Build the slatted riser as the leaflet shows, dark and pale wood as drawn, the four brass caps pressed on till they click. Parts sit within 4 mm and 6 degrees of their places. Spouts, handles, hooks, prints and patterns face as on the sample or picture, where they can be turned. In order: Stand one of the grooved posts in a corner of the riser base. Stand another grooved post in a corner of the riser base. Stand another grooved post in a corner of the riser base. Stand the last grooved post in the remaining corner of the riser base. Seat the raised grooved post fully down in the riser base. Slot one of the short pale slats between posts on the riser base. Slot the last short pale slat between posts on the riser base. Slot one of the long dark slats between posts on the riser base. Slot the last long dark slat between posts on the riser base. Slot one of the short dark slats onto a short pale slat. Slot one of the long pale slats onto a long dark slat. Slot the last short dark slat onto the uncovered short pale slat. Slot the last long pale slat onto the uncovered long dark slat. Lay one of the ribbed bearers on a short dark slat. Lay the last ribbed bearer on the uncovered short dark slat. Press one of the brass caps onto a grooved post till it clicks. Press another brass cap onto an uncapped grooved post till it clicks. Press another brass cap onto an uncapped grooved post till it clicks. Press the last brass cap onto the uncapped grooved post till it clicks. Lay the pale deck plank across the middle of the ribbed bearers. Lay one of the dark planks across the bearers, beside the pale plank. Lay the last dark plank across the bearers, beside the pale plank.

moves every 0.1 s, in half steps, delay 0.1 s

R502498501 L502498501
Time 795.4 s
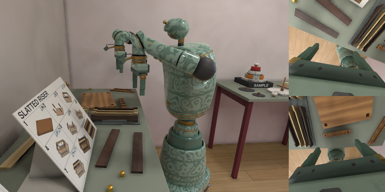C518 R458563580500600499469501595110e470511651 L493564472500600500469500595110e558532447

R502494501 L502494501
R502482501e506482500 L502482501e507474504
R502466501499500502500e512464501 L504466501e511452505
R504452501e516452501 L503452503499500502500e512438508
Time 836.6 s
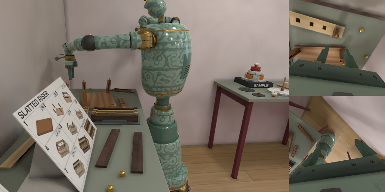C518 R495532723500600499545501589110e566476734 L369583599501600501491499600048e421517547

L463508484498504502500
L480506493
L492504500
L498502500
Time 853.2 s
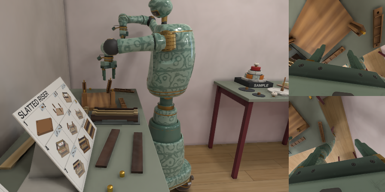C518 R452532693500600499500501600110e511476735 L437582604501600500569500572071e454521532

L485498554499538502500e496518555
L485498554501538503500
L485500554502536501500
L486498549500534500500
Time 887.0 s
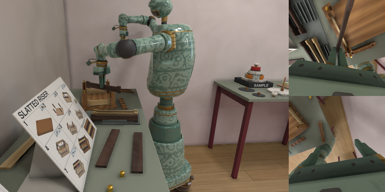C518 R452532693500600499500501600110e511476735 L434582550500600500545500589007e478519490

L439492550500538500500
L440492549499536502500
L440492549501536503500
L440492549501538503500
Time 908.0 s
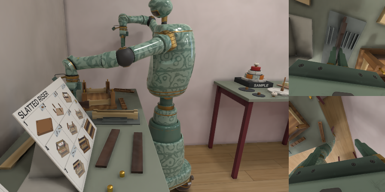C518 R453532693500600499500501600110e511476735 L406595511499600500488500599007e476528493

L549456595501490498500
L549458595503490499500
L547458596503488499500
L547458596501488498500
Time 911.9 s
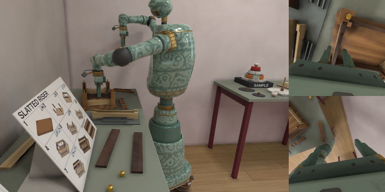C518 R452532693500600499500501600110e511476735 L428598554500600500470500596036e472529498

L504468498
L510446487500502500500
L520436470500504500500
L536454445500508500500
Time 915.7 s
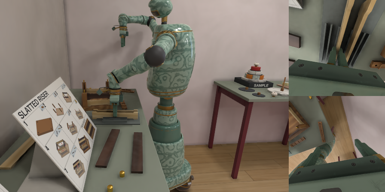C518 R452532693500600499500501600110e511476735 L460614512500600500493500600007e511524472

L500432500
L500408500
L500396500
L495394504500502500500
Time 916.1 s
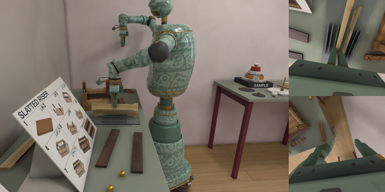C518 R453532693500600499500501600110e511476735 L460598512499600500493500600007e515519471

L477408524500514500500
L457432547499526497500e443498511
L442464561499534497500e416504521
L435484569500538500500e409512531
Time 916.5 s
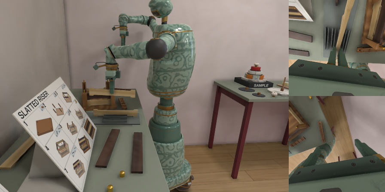C518 R453532693500600499500501600110e511476735 L454580519500600500506500600007e512516471

L437496570500540500500
L437496570502540501500
L435496569501540503500
L435496569501538503500
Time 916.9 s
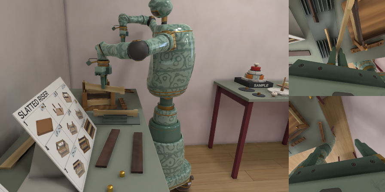C518 R453532693500600499500501600110e511476735 L440579534500600500535499594007e492519479

L435496569499538502500
L437496570500538500500
L437496570502540501500
L435496569501540503500
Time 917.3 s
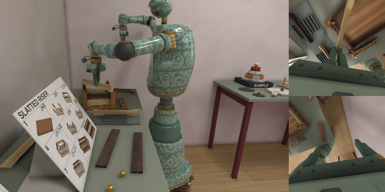C518 R452532693500600499500501600110e511476735 L426578549501600500561499580007e476522492

L435496569501540503500
L435496569501538503500
L435496569499538502500
L436496567499538502500
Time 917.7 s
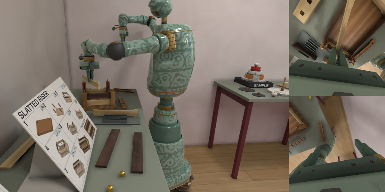C518 R452532693500600499500501600110e511476735 L413578564500600500581500559007e464524508

L437496566501538503500
L445500556501534503500
L459504543501526503500
L472508528501516503500
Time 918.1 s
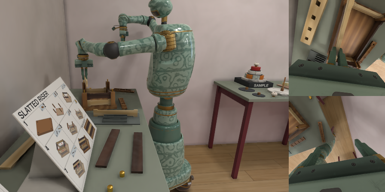C518 R452532693500600499500501600110e511476735 L400577577500600500594499535007e456524527

L486510513499508502500
L494506503
L498502499
hold
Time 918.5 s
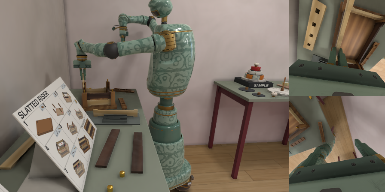C518 R452532693500600499500501600110e511476735 L398579580500600500595500530007e455525534

hold
L504512500
L506524501
L503532502
L502532501
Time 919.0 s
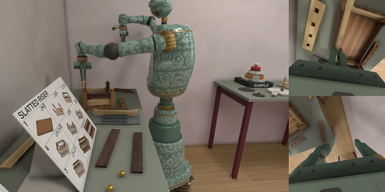C518 R452532693500600499500501600110e511476735 L398582580500600500595500530007e455527534

L502528501502500501500
L501520498
L501510498
L501506498498500499500
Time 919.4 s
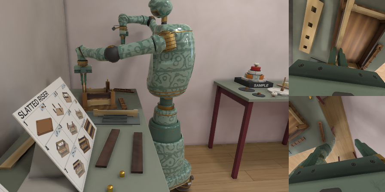C518 R452532693500600499500501600110e511476735 L398588580499600501596500530007e456530535

hold
hold
hold
hold
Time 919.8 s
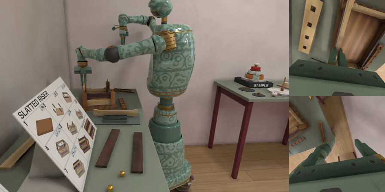C518 R452532693500600499500501600110e511476735 L398589580500600500596500530007e456531535

L500510500
L500522500
L501534498
L501538498
L500532500
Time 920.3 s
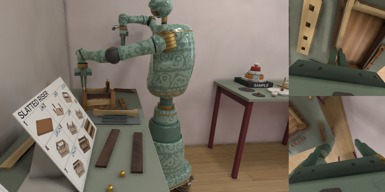C518 R453532693500600499500501600110e511476735 L398593580500600500596500530007e456533536

L502522501
L500512500
L501506498500500500528
hold
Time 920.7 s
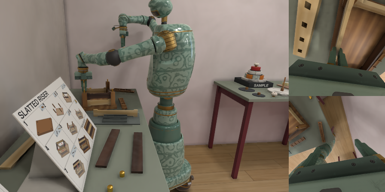C518 R452532693500600499500501600110e511476735 L398598580500600500596500530007e457536537

hold
hold
hold
hold
L500486500
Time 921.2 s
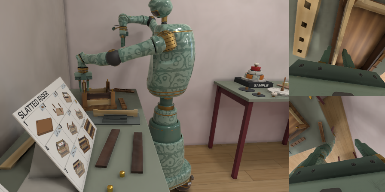C518 R452532693500600499500501600110e511476735 L398599580500600500596500530035e457536537

L500468500502498501500
L497444489502494501500
L494430474500486500500
L488450452498476499500
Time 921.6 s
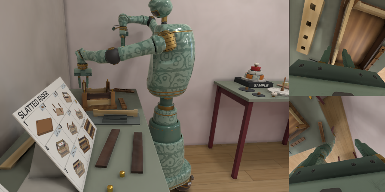C518 R452532693500600499500501600110e511476735 L398590579499600501595500533035e456533535

L485484438500468500500
L482504430501464498500
L482508430501462498500
L487508430500462500500
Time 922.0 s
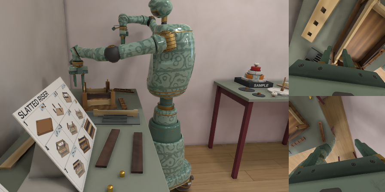C518 R452532693500600499500501600110e511476735 L394587565500600501584499554035e457529528

L490508430499462502500
L494510430500464500500
L497510429500464500500
L501508429500462500500
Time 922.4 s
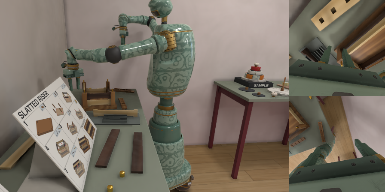C518 R452532693500600499500501600110e511476735 L392589550500600501566499576035e459530522

L504508429498462499500
L508508429498464499500
L510508430500464500500e517494462
L514508432500464500500
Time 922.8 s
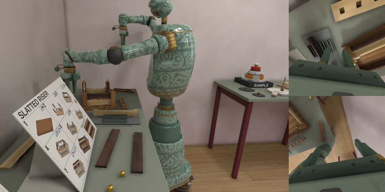C518 R452532693500600499500501600110e511476735 L393591535500600501542499591035e462530515

L516508431500462500500
L521510431500462500500
L523508432499464502500
L522508437500468500500
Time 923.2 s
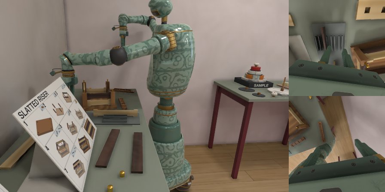C518 R452532693500600499500501600110e511476735 L396593520500600501515499599035e467529506

L520508445500470500500
L517508459500476500500
L510508474500484500500
L506508485
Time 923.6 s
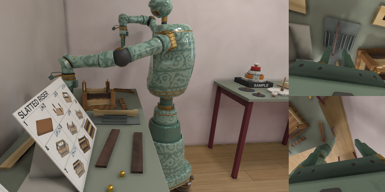C518 R452532693500600499500501600110e511476735 L400595510500600501495499600035e472530499

L503506495
hold
hold
hold
L500514500
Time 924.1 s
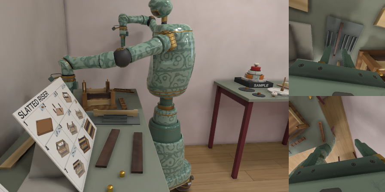C518 R452532693500600499500501600110e511476735 L400596508500600501493499600035e472530498

L498530499
L499552502
L500562500
L500556500
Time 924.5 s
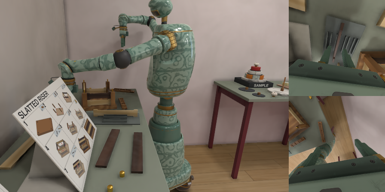C518 R452532693500600499500501600110e511476735 L400603508500600501493499600035e471533501

L500542500
L502524501
L502512501
hold
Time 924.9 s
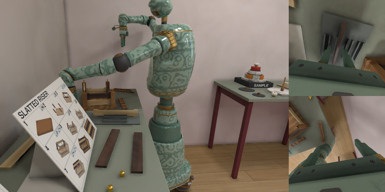C518 R452532693500600499500501600110e511476735 L400612509500600501493499600035e470538505

hold
L501498498500500500465
hold
hold
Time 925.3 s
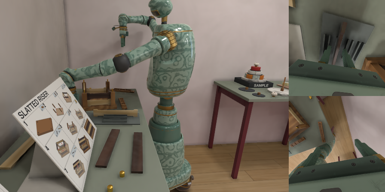C518 R452532693500600499500501600110e511476735 L400613509500600501494499600027e470538505

hold
hold
hold
L500482500
L500462500
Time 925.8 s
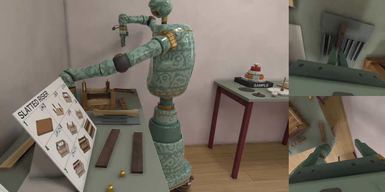C518 R452532693500600499500501600110e511476735 L400613508500600501493499600007e470538505

L500432500
L502410501e506454469
L500394504500498500500
L502392513
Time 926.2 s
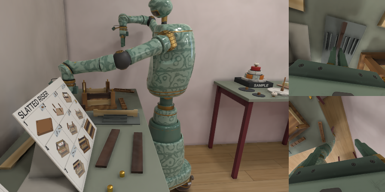C518 R452532693500600499500501600110e511476735 L400600508499600501494499600007e472532500

L505412544501498498500
L506438577501496498500
L507468601500494500500
L508486611500494500500
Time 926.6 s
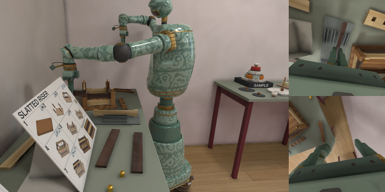C518 R453532693500600499500501600110e511476735 L401581517499600501491499600007e471524497

L509494613501494498500
L509496613501492498500
L509496613502492501500
L509494613502494501500
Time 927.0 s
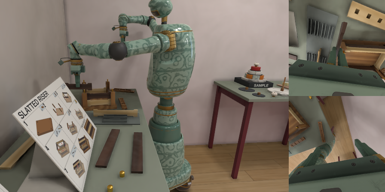C518 R452532693500600499500501600110e511476735 L403579541500600500486500599007e466523504

L510494612500494500500
L510496612500494500500
L507496612502494501500
L509496613502494501500
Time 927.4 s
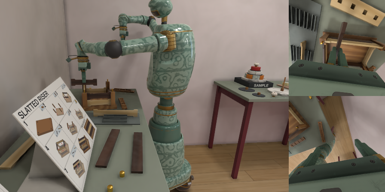C518 R452532693500600499500501600110e511476735 L404579565500600500481500598007e459522517

L509494613500492500500
L508494611500494500500
L508494611502494501500
L508494611502494501500
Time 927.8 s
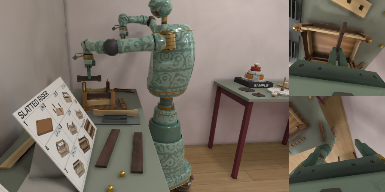C518 R452532693500600499500501600110e511476735 L406578589500600500476500597007e454521534

L509496604502494501500
L507498596502494501500
L505500572
L505502551500496500500
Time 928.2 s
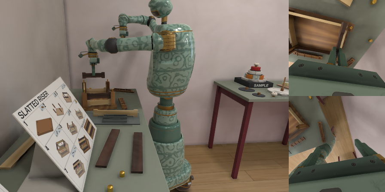C518 R452532693500600499500501600110e511476735 L408577612500600501472499596007e453520554

L504504525
L502504508
L500502500
L500502500
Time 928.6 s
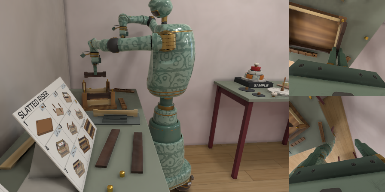C518 R452532693500600499500501600110e511476735 L409578619500600500470500595007e454520562

L500500500
hold
hold
hold
L504510498
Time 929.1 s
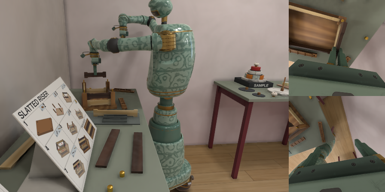C518 R452532693500600499500501600110e511476735 L409578619500600501470499595007e454520562

L507524500
L505534499
L503536499
L503530499
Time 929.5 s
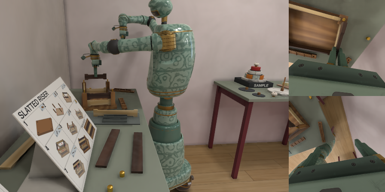C518 R452532693500600499500501600110e511476735 L409583619500600500470500595007e455523562

L500520500
L500510500
L500504500
hold
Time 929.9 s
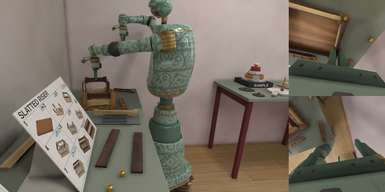C518 R452532693500600499500501600110e511476735 L409588619500600500470500595007e455526563

hold
L502500501
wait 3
L501508498
L501520498
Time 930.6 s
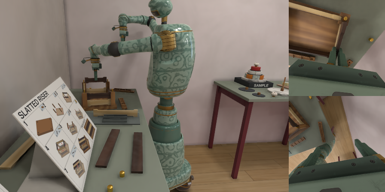C518 R452532693500600499500501600110e511476735 L409588619500600500470500595007e455526563

L501534498
L502540501
L502534501
L500522500
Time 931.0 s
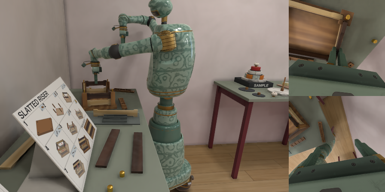C518 R452532693500600499500501600110e511476735 L409596619500600501470500595007e456529564

L501512498
L500506500500500500529
hold
hold
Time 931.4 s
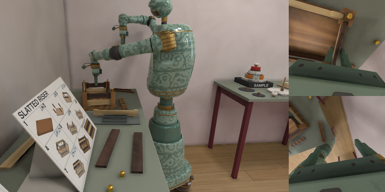C518 R452532693500600499500501600110e511476735 L409598619500600500470500595035e457531565

hold
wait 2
L501482498
L503462495
L510442478500502500500e484464452
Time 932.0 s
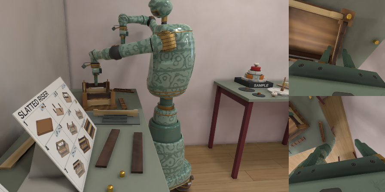C518 R452532693500600499500501600110e511476735 L409596619500600500470500595036e457531565

L522432457500504500500
L535452426500506500500
L547482405500506500500
L552500394499506497500
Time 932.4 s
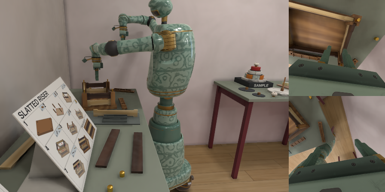C518 R452532693500600499500501600110e511476735 L415585608499600501473499596036e453524549

L552504394499508497500
L552504396499508497500
L553506395499506497500
L554506393498506499500
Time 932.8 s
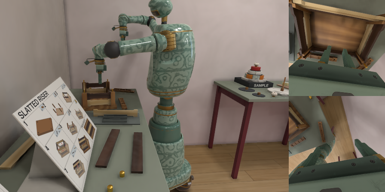C518 R452532693500600499500501600110e511476735 L425586585499600501478499598036e457523523

L553504395498508499500
L552504394499508497500
L551506395499506497500
L553506395499506497500
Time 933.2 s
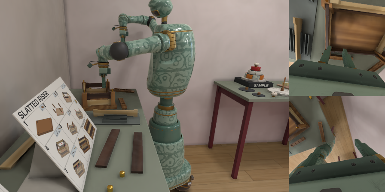C518 R452532693500600499500501600110e511476735 L436587563499600500483499599036e468523501

L552504394500508500500
L552504394500508500500
L551504398498508499500
L548504403498506499500
